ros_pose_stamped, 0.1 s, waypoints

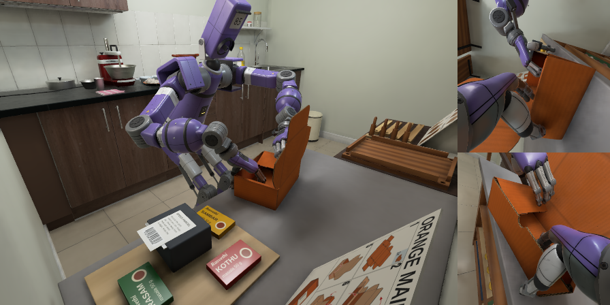R 525 -328 777, 0 -2 -100, 83 56 -1, 73, tips 15 3 125, 21 91 125, 4 91 125, -12 91 122. L 607 -164 827, 62 -31 -72, 16 95 -27, 60, tips 14 -13 125, 21 -85 126, 4 -89 125, -12 -87 121. Base. Camera 889 -926 1238, -54 73 -43, 81 59 0
right_pose: {position: {x: 0.5245, y: -0.3283, z: 0.7774}, orientation: {x: 0.467, y: 0.884, z: -0.008, w: 0.006}}
right_gripper: {position: 0.0734}
right_thumb: {thumb_x: 0.0148, thumb_y: 0.0028, thumb_z: 0.1248}
right_index: {index_x: 0.0210, index_y: 0.0913, index_z: 0.1248}
right_middle: {middle_x: 0.0040, middle_y: 0.0911, middle_z: 0.1251}
right_ring: {ring_x: -0.0124, ring_y: 0.0910, ring_z: 0.1215}
left_pose: {position: {x: 0.6071, y: -0.1637, z: 0.8268}, orientation: {x: 0.030, y: 0.927, z: -0.155, w: 0.341}}
left_gripper: {position: 0.0596}
left_thumb: {thumb_x: 0.0142, thumb_y: -0.0125, thumb_z: 0.1247}
left_index: {index_x: 0.0205, index_y: -0.0854, index_z: 0.1257}
left_middle: {middle_x: 0.0043, middle_y: -0.0889, middle_z: 0.1250}
left_ring: {ring_x: -0.0123, ring_y: -0.0873, ring_z: 0.1214}
base: {forward: 0.0000, left: 0.0000, turn_left: 0.000}

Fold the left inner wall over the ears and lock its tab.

right_pose: {position: {x: 0.5198, y: -0.3320, z: 0.7592}, orientation: {x: 0.468, y: 0.883, z: -0.031, w: -0.016}}
right_gripper: {position: 0.0756}
right_thumb: {thumb_x: 0.0149, thumb_y: 0.0030, thumb_z: 0.1248}
right_index: {index_x: 0.0210, index_y: 0.0910, index_z: 0.1253}
right_middle: {middle_x: 0.0026, middle_y: 0.0952, middle_z: 0.1282}
right_ring: {ring_x: -0.0124, ring_y: 0.0912, ring_z: 0.1215}
left_pose: {position: {x: 0.6071, y: -0.1637, z: 0.8168}, orientation: {x: 0.009, y: 0.934, z: -0.101, w: 0.343}}
left_gripper: {position: 0.0466}
left_thumb: {thumb_x: 0.0150, thumb_y: -0.0192, thumb_z: 0.1239}
left_index: {index_x: 0.0204, index_y: -0.0796, index_z: 0.1249}
left_middle: {middle_x: 0.0044, middle_y: -0.0815, middle_z: 0.1253}
left_ring: {ring_x: -0.0122, ring_y: -0.0783, ring_z: 0.1214}
base: {forward: 0.0002, left: 0.0007, turn_left: 0.001}
